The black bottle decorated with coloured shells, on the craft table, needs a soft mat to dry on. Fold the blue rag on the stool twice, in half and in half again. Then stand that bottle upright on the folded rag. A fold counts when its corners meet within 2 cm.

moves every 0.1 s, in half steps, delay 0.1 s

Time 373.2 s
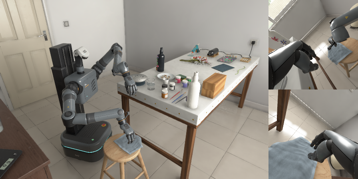C526 R484734509500600500566500425024t517526624i525567624m506567625r486568621e385675494 L485666567501600500439500579024t517474624i525432624m506433625r486432621e453602675

R500504500
R500512500
R503524501
R503536501
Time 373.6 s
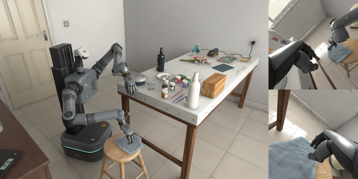C526 R485736509500600500566500425024t517526624i525567624m506567625r486568621e385675494 L485666567501600500439500579024t517474624i525432624m506433625r486432621e453602675

R503542501
R504544501
R504540501499502498500
R503530501
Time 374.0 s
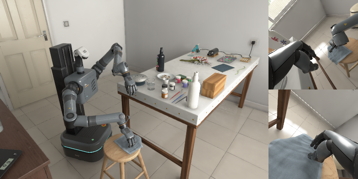C526 R485744509500600500566500425024t517526624i525567624m506567625r486568621e386679496 L485666567501600500439500579024t517474624i525432624m506433625r486432621e453602675

R500518500
R500510500
R498508501m500501500
R498506501i500501501
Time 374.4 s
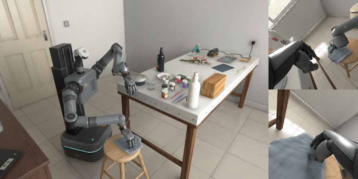C526 R486747509501600500565499424024t517526624i525567624m506567625r486568621e387681496 L485666567501600500439501579024t517474624i525432624m506433625r486432621e453602675

hold
Rm500501500
Ri500502500
hold
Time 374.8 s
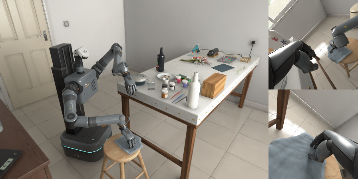C526 R486747509501600500565499424024t517526624i525567625m506567624r486568621e387681496 L485666567501600500439500579024t517474624i525432624m506433625r486432621e453602675

hold
Rt500500499
R500504500
hold
